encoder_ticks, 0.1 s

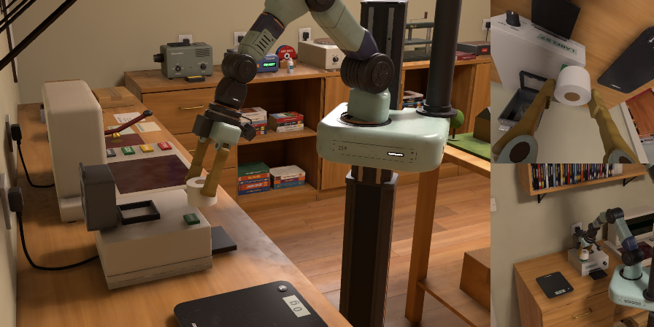R joints 37 34 103 3 20 -3, 374 -235 980, 32 -22 -92, 59 80 1, 54. Torso joints 791. Camera 1207 220 1356, -86 -38 -34, -40 92 -1
2472,2436,3223,2079,2276,2013,54,791

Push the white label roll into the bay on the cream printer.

2525,2536,3026,2047,2369,2049,40,791
